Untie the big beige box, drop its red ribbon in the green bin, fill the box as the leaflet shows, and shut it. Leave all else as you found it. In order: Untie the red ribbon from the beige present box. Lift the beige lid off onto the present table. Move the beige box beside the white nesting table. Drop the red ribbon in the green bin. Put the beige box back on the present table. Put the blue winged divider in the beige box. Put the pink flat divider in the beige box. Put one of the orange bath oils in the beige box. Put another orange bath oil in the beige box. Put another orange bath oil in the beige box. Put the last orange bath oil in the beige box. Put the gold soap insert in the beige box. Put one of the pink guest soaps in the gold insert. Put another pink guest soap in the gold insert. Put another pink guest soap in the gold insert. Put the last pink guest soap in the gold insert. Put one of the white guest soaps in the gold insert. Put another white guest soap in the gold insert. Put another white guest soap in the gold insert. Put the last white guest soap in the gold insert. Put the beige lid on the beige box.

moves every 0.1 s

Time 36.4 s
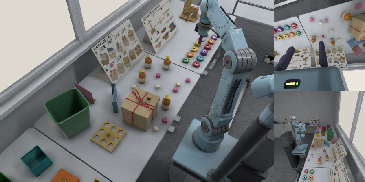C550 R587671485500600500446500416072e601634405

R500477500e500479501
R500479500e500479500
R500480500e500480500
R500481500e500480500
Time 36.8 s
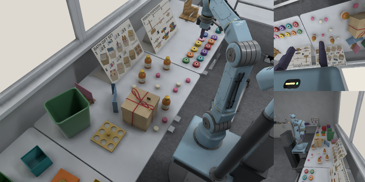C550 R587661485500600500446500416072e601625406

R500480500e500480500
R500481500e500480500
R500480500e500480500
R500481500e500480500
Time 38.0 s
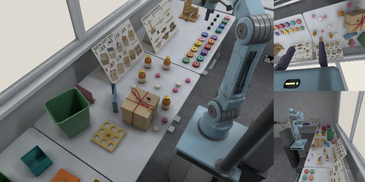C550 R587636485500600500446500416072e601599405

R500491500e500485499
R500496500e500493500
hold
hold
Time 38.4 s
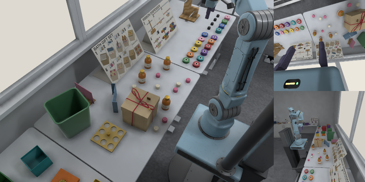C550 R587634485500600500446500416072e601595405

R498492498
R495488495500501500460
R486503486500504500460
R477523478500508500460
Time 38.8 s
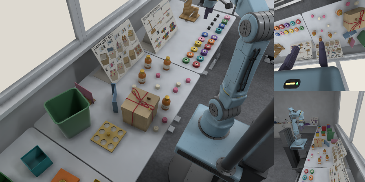C550 R582634481500600500442500418052e601594403

R472533472500511500460
R471535471500511500500
R471536470500510500500
R470536470500510500500
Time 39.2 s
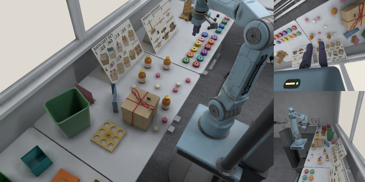C550 R570650468500600500430500429019e603594394

R470536471500511500500
R470537471500511500500
R470537470500510500500
R470536470500510501500
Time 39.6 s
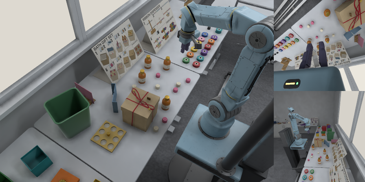C550 R557666455500600500420500440019e603594391

R470535471500511501500
R470536470500511500500
R470537470500511500500
R471536471500511500500
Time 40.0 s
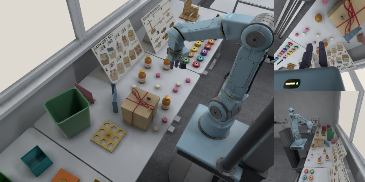C550 R544683442500600500411500455019e600594394

R470536471500510501500
R470536471500510501500
R470536470500511500500
R470537470500511500500
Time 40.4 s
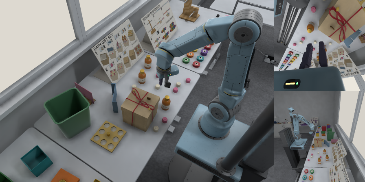C550 R530699429501600500405501469019e591595403

R470536471500511501500
R471536471500510501500
R471535472500510500500
R473533476500510500500
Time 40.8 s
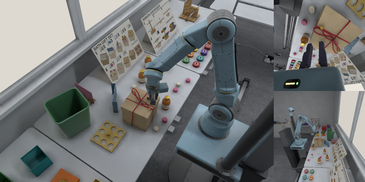C550 R518714417501600500401501484019e573600412

R483527484
R493520493500502501500
R498511499
hold
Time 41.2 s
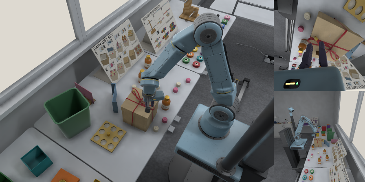C550 R515722413500600500401500488019e563604413

hold
hold
hold
R502506500
R503511500
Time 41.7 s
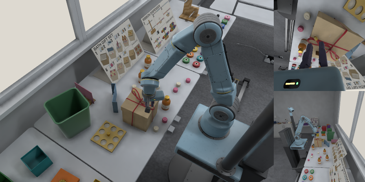C550 R515722414500600500401500488019e563605414

R502514500
R501514499
R502512500
R502507500
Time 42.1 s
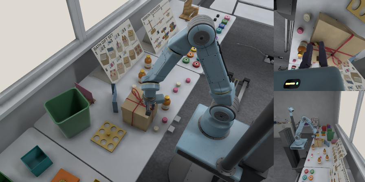C550 R516728414500600500401500488019e558607414

R502503500
hold
hold
R500500500500500500481
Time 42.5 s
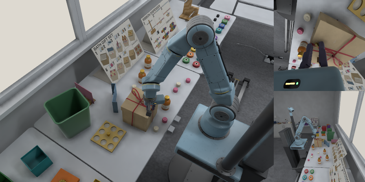C550 R516729414500600500401500488019e558607414

hold
hold
hold
hold
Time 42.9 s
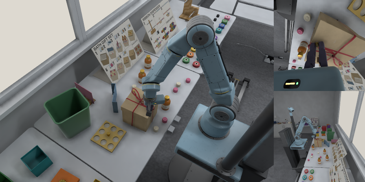C550 R516729413500600500401500488010e558607414

hold
hold
hold
R502492500
R505483500
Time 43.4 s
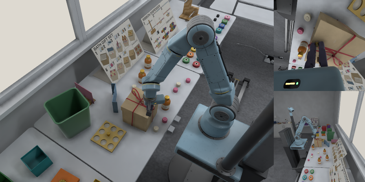C550 R517728414500600500401500488009e559606414

R508473498500501500500
R508465497
R509457495500501499500
R511450493500502499500
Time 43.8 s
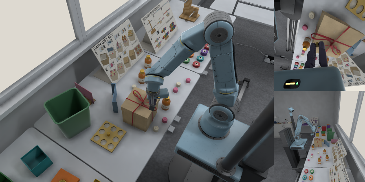C550 R520713412500600500401500489009e573600409

R512448492500502500500
R512447491500502500500
R511447492499502500500
R511447492499502500500
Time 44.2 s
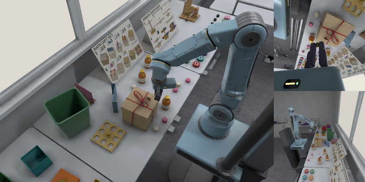C550 R525690409500600500400500492009e593595396

R511448492500502499500
R511448492500502499500
R508448493500502500500
R504447492500503500500
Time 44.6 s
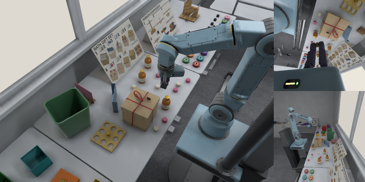C550 R530667405500600500400500495009e607594387

R492450492500503499500
R478453492500504499500
R466461493500504500500
R459468492500505500500
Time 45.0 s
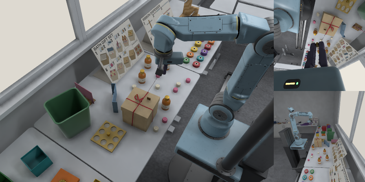C550 R522646401500600500400500501009e603594390

R453482487500505500500
R451499483500506501500
R456518480500506501500
R463533479500505501500
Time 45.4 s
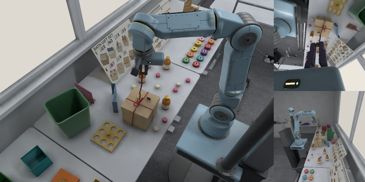C550 R503645395500600500400500509009e584596399

R471542481500504501500
R477548484500504500500e472509510
R485552490499505500500e476508510
R491555495499505500500
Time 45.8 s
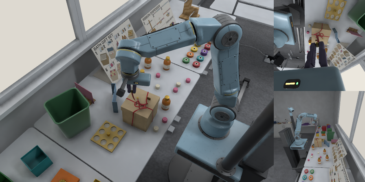C550 R493661388501600501401501514009e572599403

R496556498500504501500
R498557499500504501500
R499557500500504500500
R500556500500504500500
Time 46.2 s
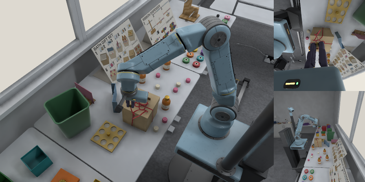C550 R492688387500600500402500522009e564603405

R500555501500504500500
R500555500500504500500
R499554500500504500500e471517506
R500549500500504500500e472518505
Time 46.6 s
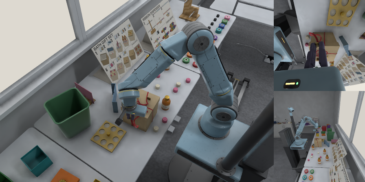C550 R492713387500600500404500528009e551609407

R500536500500503500500e479514502
R500524500500502501500
R501511500
R501503500
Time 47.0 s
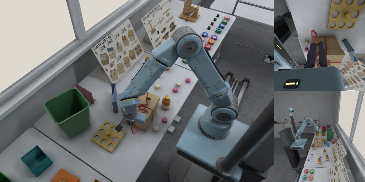C550 R492724387500600500405500531009e545614407

hold
hold
hold
hold
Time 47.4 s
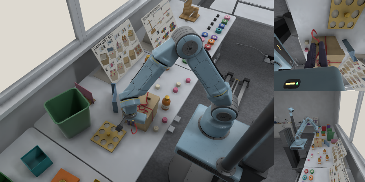C550 R492724387500600500405500531009e545614407

R500498500500500500510
R500496502500500500507
R503495512500502500500
R507495524500504500500
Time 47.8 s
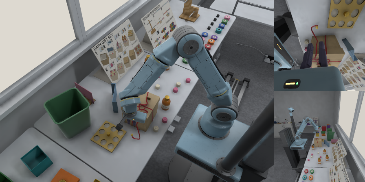C550 R492723389500600500405500532016e546613408

R512494538500506500500
R516494548500507500500
R517494552500508500500
R515494549500507499500e518495522
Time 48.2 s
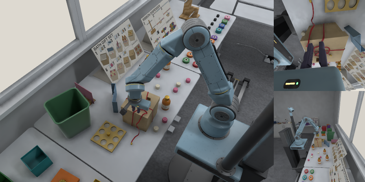C550 R498721405500600500408499540016e554609415

R511495537500506499500
R508498524500504500500
R504499511
hold
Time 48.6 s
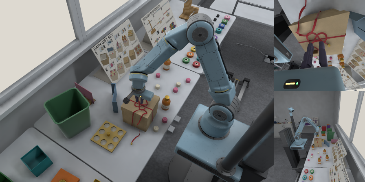C550 R502719420500600500412500547016e559608420

hold
R500500500
hold
hold
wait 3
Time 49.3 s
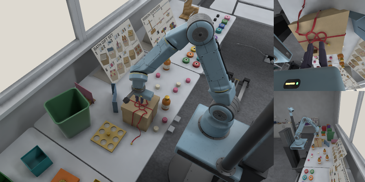C550 R502719420500600500412500547016e559608420

R504503498
R509507495
R515512492
R519516490
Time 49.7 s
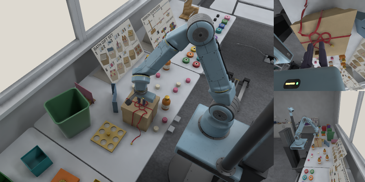C550 R505721419500600500412500547016e559608419

R514518493
R507517497
R502513499
R501508500
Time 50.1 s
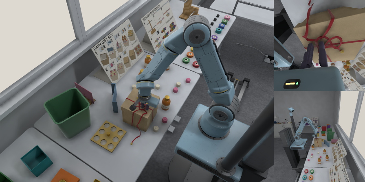C550 R510729416500600500412500547016e555609419

R500504500
hold
hold
R499500500500500500484
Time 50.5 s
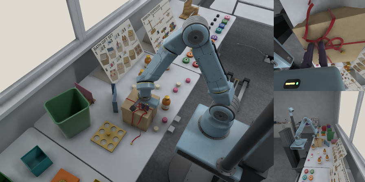C550 R510730416500600500412500547016e555610419

hold
hold
hold
hold
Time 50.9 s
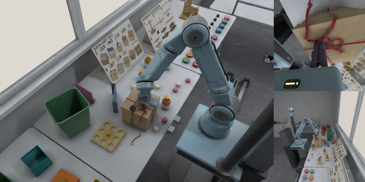C550 R510730416500600500412500547000e555610419

hold
R500498500
R500493500
R500489500
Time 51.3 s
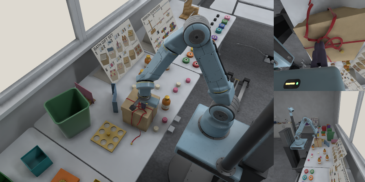C550 R510728416500600500412500547000e556609419

R501488500
R500491500
R500496500
hold
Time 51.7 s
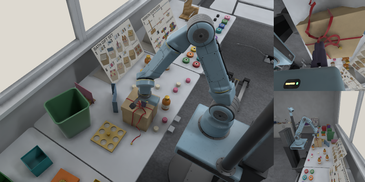C550 R510725416500600500412500547000e559608418

hold
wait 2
R500497507500498500500
R499493515500496500500
R498487528500493500500
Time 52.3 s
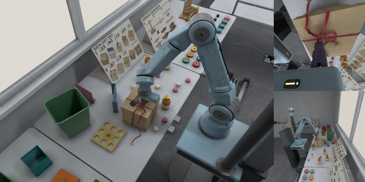C550 R510723420500600500410500543000e560607419

R497483538500489500500
R501483546500487500500e517500523
R506486548500486500500e518501524
R513493549500485500500e517502523
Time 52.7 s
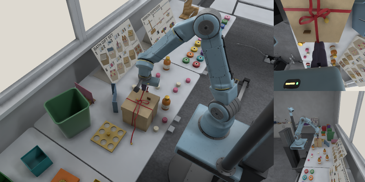C550 R511716440500600500403500524000e567607428

R520501546500485500500e516503521
R525509543500486499500e514505523
R527516540501487500500e512507524
R526524535501488500500e508510525
